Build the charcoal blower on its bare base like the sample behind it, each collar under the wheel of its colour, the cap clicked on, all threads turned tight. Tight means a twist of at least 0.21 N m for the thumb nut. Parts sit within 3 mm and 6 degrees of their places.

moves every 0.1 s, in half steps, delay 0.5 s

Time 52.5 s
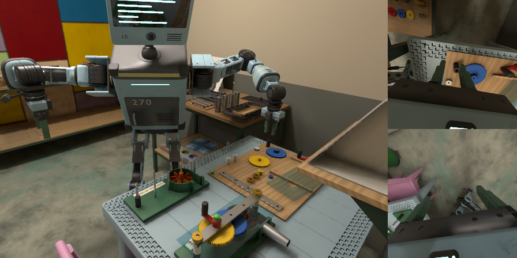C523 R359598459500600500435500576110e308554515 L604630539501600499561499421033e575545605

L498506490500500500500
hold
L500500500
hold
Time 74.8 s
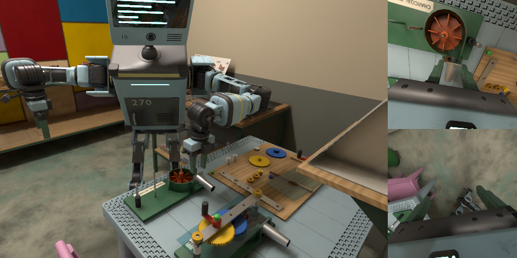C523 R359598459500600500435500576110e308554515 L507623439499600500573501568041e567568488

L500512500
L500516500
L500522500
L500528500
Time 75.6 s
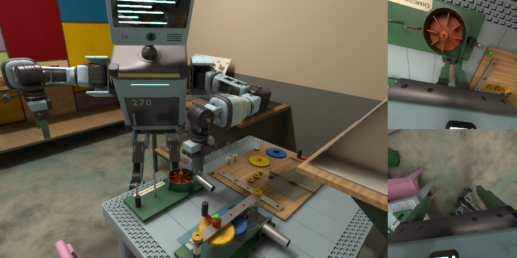C523 R359598459500600500435500576110e308554515 L507625439499600500573501568014e567569488

L502548499
L502540499
L504532498
hold
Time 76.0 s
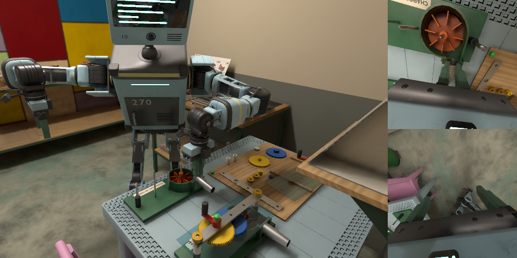C523 R359598459500600500435500576110e308554515 L507629439499600499573501568014e566571488

hold
L504534498
L504536498
hold
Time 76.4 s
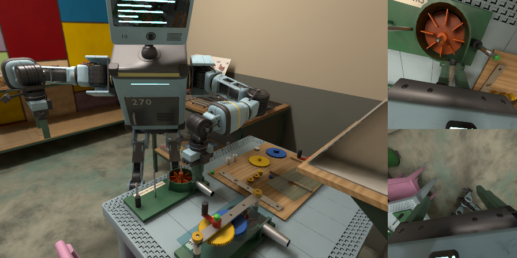C523 R359598460500600500435500576110e308554515 L506633439500600499574501568014e566572488

L504538498
hold
hold
L504514498
L504494498
L504490498
L500492500
L498496501
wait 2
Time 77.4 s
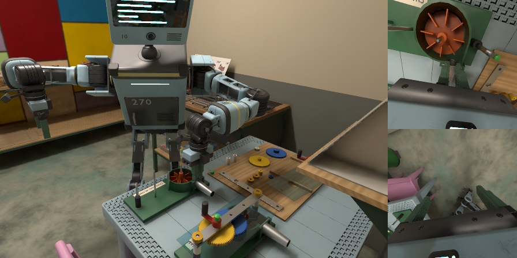C523 R359598460500600500435500576110e308554515 L506633439500600500574500568014e566573488

hold
L503486501500506500540
L512474501501514502540
L534466502504538505540
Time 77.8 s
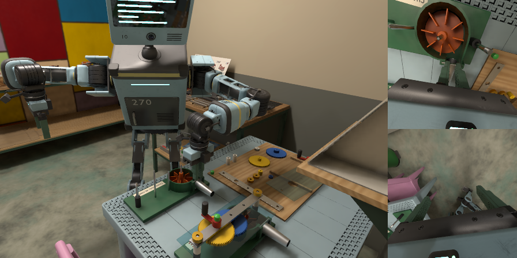C523 R359598459500600500435500576110e308554515 L507632439500600500573500568014e566572488

L556468502509562505540
L568478503511576504528e525480521
L572492504512582503500e523484520
L575500505512584501500e517494517
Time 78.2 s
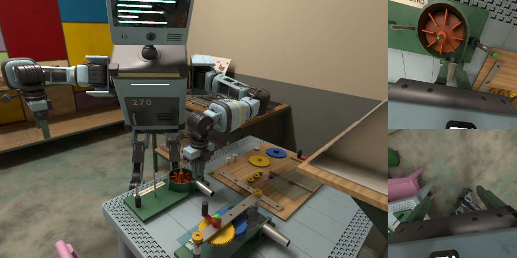C523 R359598459500600500435500576110e308554515 L507630439500600500576500565027e566572488

L577504504511584499500e513498514
L577508504513586499500e513492514
L579508503512586497500
L578506501510586493500
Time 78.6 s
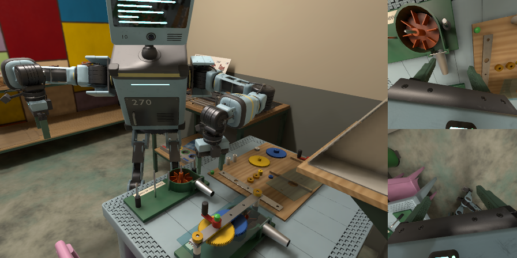C523 R359598459500600500435500576110e308554515 L517624440498600506595500531076e571568493

L580508500509586491500
L580508500508584489500
L579508498507586490500
L578508497506586489500e524488533
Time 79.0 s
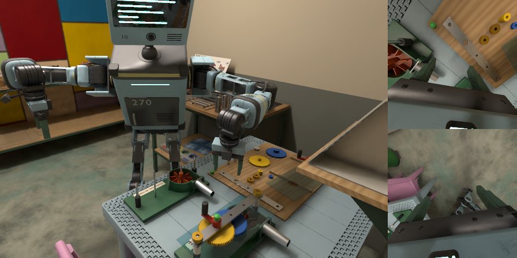C523 R359598459500600500435500576110e308554515 L536625441506599515592500462076e575566496

L579508494503586488500e527486538
L576506493501584488500
L576508493499584489500
L574510494497584488500
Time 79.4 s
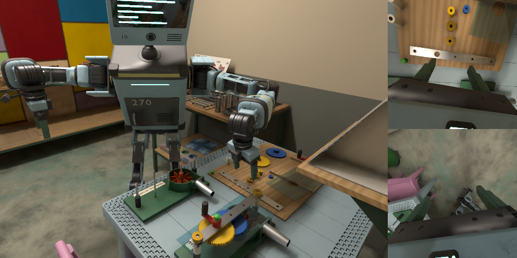C523 R359598459500600500435500576110e308554515 L554627441522597513552500414076e578566500

L573510495495584489500
L567512493493582490500
L563514493493576490500
L547516496494558492500
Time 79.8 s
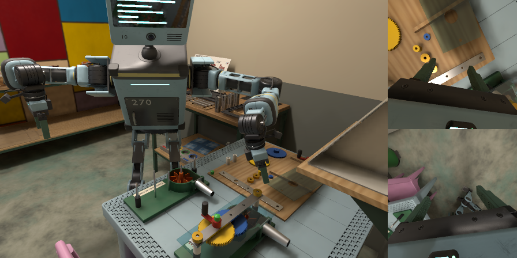C523 R359598459500600500435500576110e308554515 L571628439534594496490500401076e584564508

L530514497496536495500
L513510499497518499500
hold
L500500500
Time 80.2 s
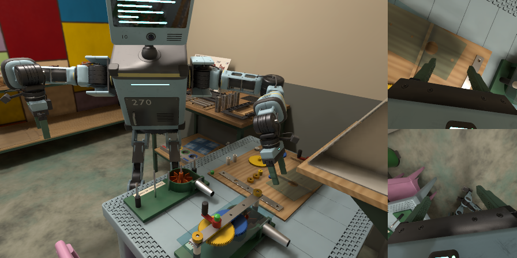C523 R359598459500600500435500576110e308554515 L586631438531591472434499425076e591564523

hold
hold
L499510498500502500500
L496522497
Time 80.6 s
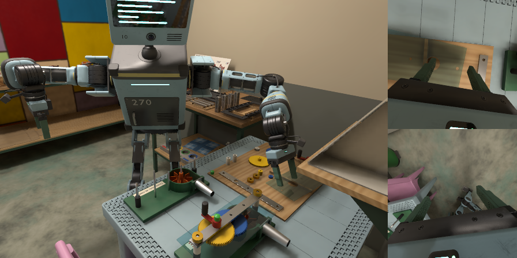C523 R359598459500600500435500576110e308554515 L591633437526589462418500443076e593565531

L497524499e498500490
L498520501
L500518500
L501522502
L500518500
L500510500
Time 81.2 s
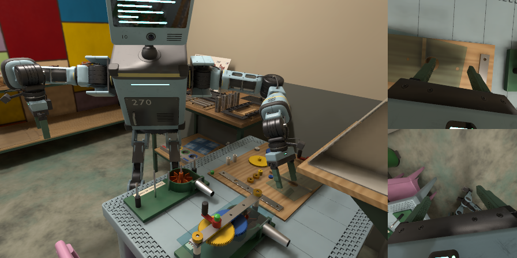C523 R359598459500600500435500576110e308554515 L591636437526589462418500443076e593565530

L500504500
L500502500
hold
hold
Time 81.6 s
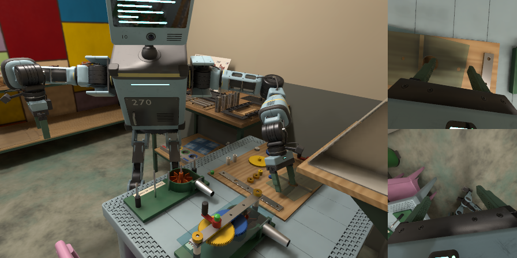C523 R359598459500600500435500576110e308554515 L591641437526589462418500443076e593566529

L500500500500500500481
hold
hold
hold
hold
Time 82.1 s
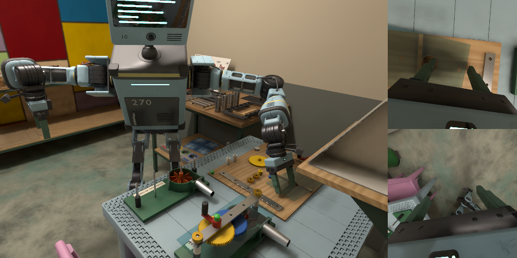C523 R359598459500600500435500576110e308554515 L591641437526589462418500443076e593566528

hold
L498484501
L494466501500494500500
L477446507500470500500
L454434510502446499500
L436440515501428497500
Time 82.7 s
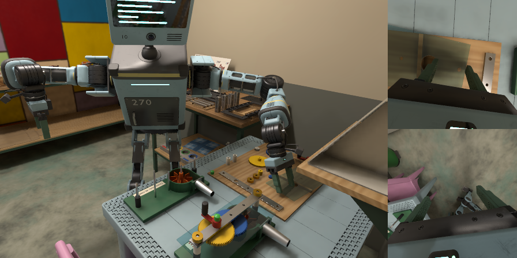C523 R359598459500600500435500576110e308554515 L591641437526589462418500443066e593566528

L426450517501416497500e475486428
L423464519502412499500
L421468520502414499500
L419472520502414499500
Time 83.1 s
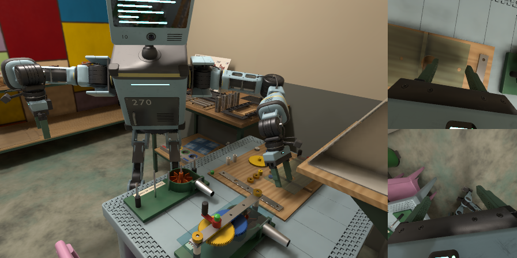C523 R359598459500600500435500576110e308554515 L588633438530589466427499431066e593565529

L417476521502412499500e453496427
L415478522502412499500e451478433
L413478521502412499500e448454436
L412478519504414498500e451444448
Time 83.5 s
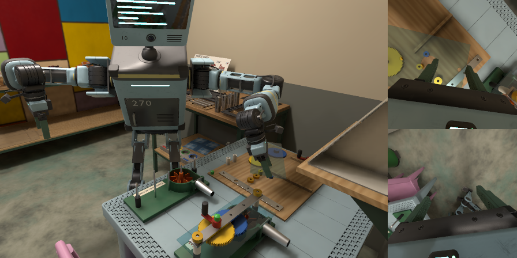C523 R359598459500600500435500576110e308555515 L572624442544589491481499402066e588563515

L412476519503414501500e456444459
L409476518501412502500e466462470
L408474517501410502500e477486480
L407476515501410502500e488498488
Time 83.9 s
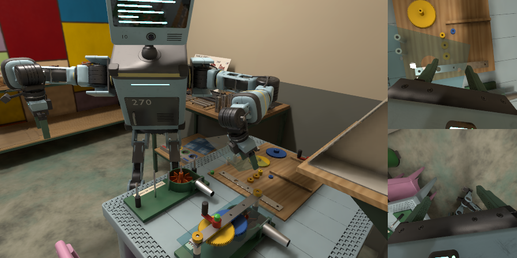C523 R359598459500600500435500576110e308554515 L556619446542590516538499408066e578561499

L408478512501412502500e495498494
L408482510501412502500e502498499
L407484508501414502500e506500504
L410490507501416502500e511506508
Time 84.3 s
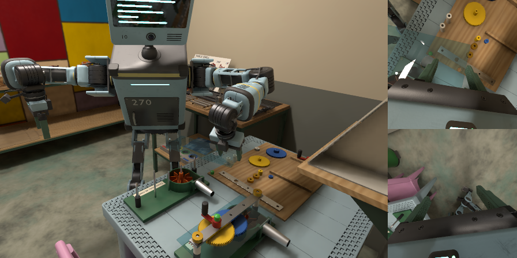C523 R359598459500600500435500576110e308554515 L535614451520590540590499457066e569550490

L418500505500422504500e514506511
L442512503500444504500
L468518502499468503500
L485516501
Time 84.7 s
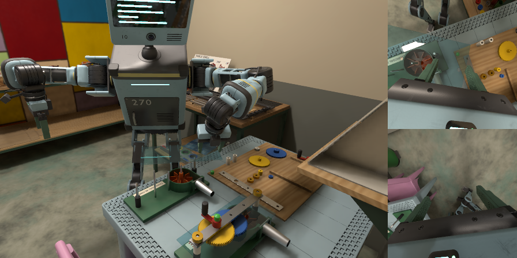C523 R359598459500600500435500576110e308554515 L515610453491590543598499522066e567550489

L496504500499496503500
hold
L500498500
hold
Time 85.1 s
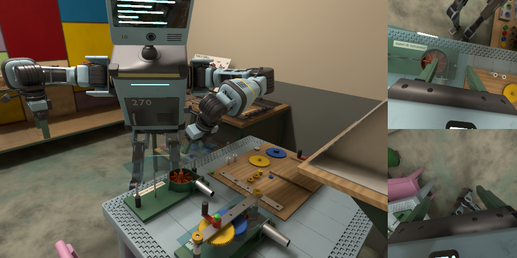C523 R359598459500600500435500576110e308554515 L500611454471589534576500565066e569551491

hold
L498504501
L498510501
L498516501499500503500
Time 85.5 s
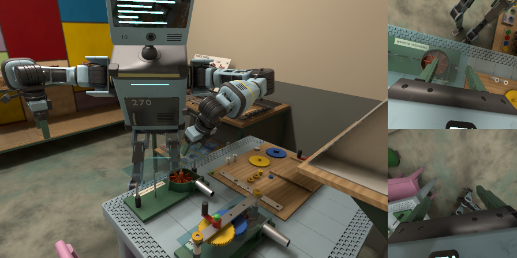C523 R359598459500600500435500576110e308554515 L499612454469589533573500568066e570552491

L500520500
L500522500
L500522500
L500522500
L500522500
L499518498
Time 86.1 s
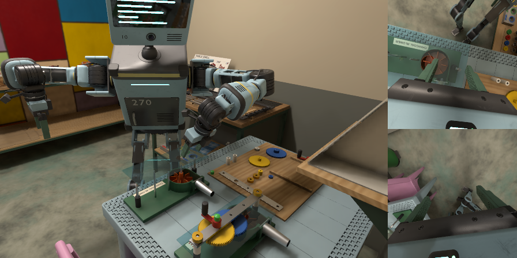C523 R359598459500600500435500576110e308554515 L499614455469589533573501568066e570553491

L499512498
L500506500
L500504500498498501500
L500502500500500500500
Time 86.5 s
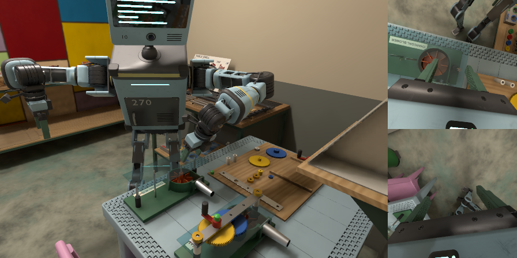C523 R359598459500600500435500576110e308554515 L499619455468589533573501568066e570555490

L500502500500504500500
L500504500500502500500
hold
hold
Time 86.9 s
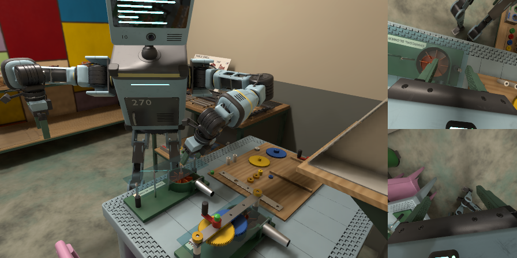C523 R359598459500600500435500576110e308554515 L499622455468589533573501568066e569557490

L500500500499500503500
hold
hold
L499508498
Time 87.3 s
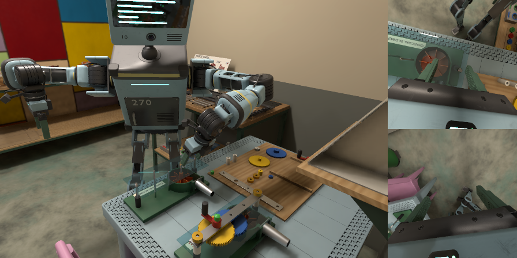C523 R359598459500600500435500576110e308554515 L499623455469589533574501567066e569557490

L500518500
L500526500e496508495
L500530500e496506497
L500528500
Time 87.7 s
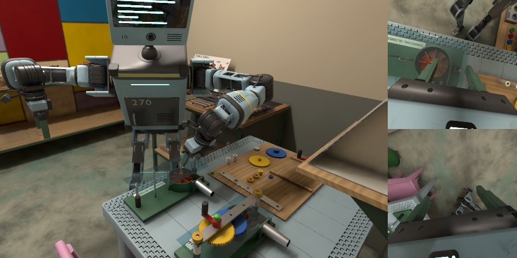C523 R359598459500600500435500576110e308554515 L499623455469589533574501567066e569558490

L500524500
L500516500
L499508498
hold
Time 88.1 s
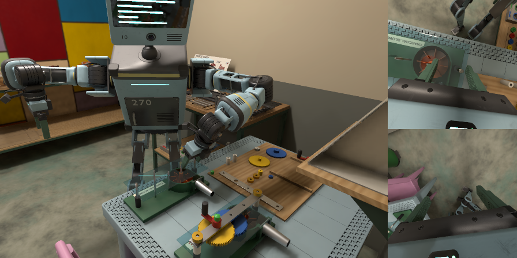C523 R359598459500600500435500576110e308554515 L499627455469589533574501567066e569559489

hold
hold
L501500502500498500510
L502500504500498500504
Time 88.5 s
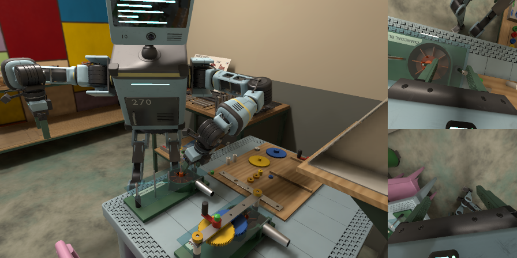C523 R359598459500600500435500576110e308554515 L499632455469589533574501567066e568561489

hold
L497498499
L499486498
L502466499500502500500
L509438500497506499500
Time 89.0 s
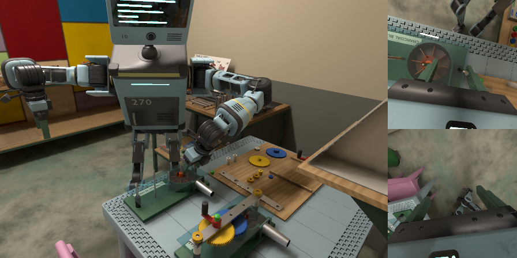C523 R359598459500600500435500576110e308554515 L499633455469589533574500568069e568561489

L523424502496516497500
L559444508494538496500e514466516
L592474512489560494500
L609498511486570493500
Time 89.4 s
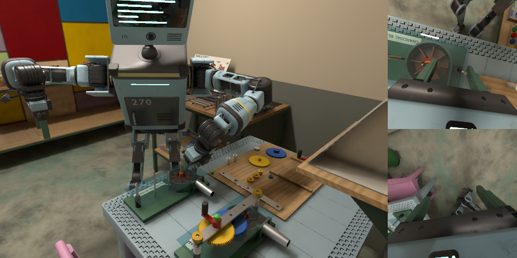C523 R359598459500600500435500576110e308554515 L499632455469589533573500568069e568561489

L610514508484572494500
L610522508484572494500e535502541
L608526509483572497500e539504550
L607526507483572501500e541504558
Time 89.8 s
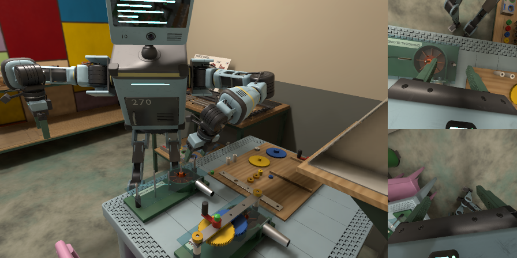C523 R359598459500600500435500576110e308554515 L506618456475591534583501556070e571554492

L606528505484572503500
L604528504483572506500
L603530507486572507500
L602528505486572509500
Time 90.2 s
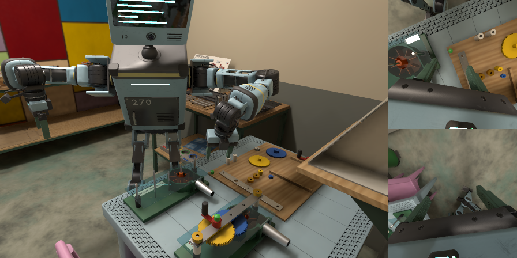C523 R359598459500600500435500576110e308554515 L529620458497595530600501507070e578554500

L600530506487574510500
L594532507488570512500
L587532506491564513500
L563528503493548510500
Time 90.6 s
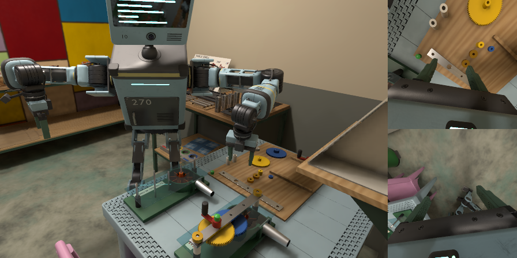C523 R359598459500600500435500576110e308554515 L552626459508598516589501454070e587556514

L537522503496530506500
L516512501
L505504502500504500500
hold
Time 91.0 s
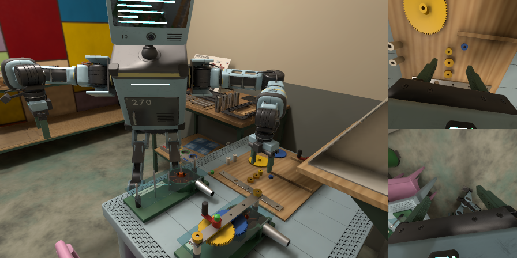C523 R359598459500600500435500576110e308554515 L574633460505600503553500415070e593560530

hold
hold
L500500500500500500464
hold
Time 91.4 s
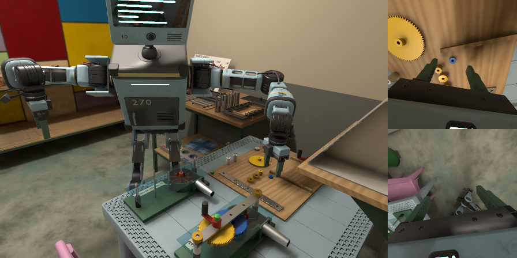C523 R359598459500600500435500576110e308554515 L584637461500600499530500405070e594562535

hold
hold
hold
hold
L499506498
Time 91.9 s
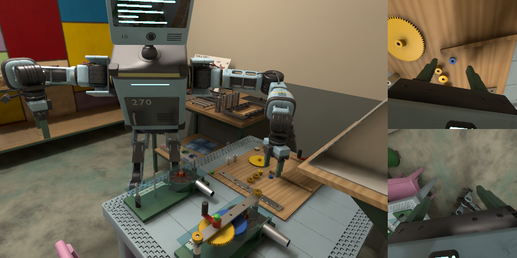C523 R359598459500600500435500576110e308554515 L584638461500600499530499405066e594562535

L500516500
L500524500
L502530499e498502492
L500528500e498500492
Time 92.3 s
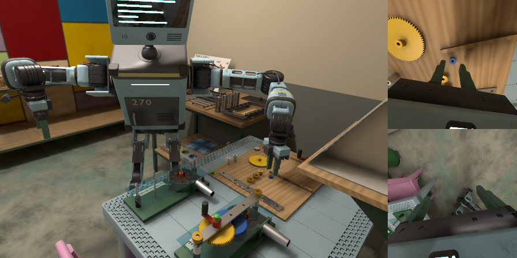C523 R359598459500600500435500576110e308554515 L584638461500600499530499405034e594562535

L500520500e498500492
L500510500
L500504500
hold
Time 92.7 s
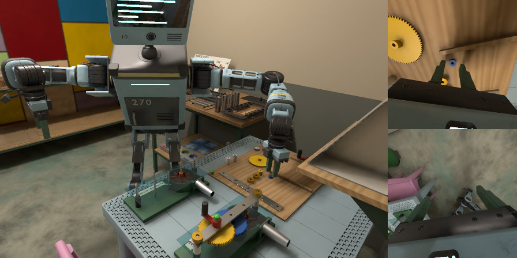C523 R359598459500600500435500576110e308554515 L584641461500600500530500405034e594562534

hold
L500500500500500500477
hold
hold
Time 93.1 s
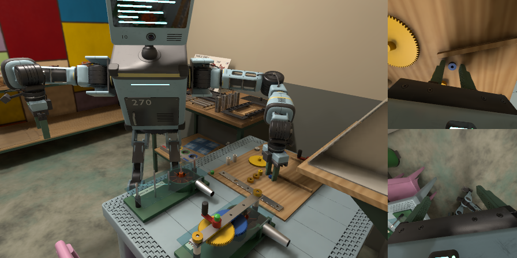C523 R359598459500600500435500576110e308554515 L584645461500600499530499405034e594562532

hold
hold
hold
L496486500
L488470497500504500500
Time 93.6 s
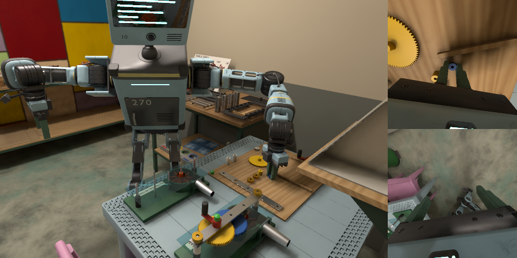C523 R359598459500600500435500576110e308554515 L584645461500600499530499405018e594562532

L462456489500512500500
L434450482500520500500
L411454475500528500500
L401464473500530500500e487486453
L395472474500532500500e482480442
L395476474500532500500
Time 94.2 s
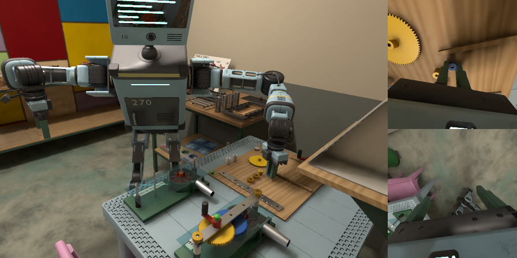C523 R359598459500600500435500576110e308554515 L583642461500600499529499404018e594562533

L394480472501532502500
L394480472501532502500
L394482472500534500500
L394482472500534500500e455484428
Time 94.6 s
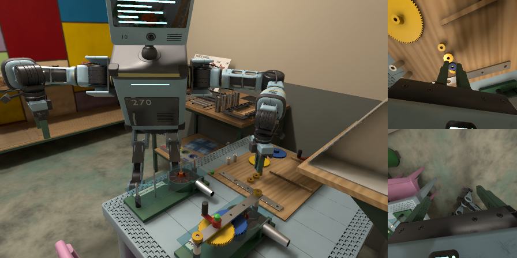C523 R359598459500600500435500576110e308554515 L565632456500600499510499401018e592559526

L394482472500534500500e449482429
L395480474500532500500e443488430
L395482474500532500500e437490432
L394482472500532500500e432490435
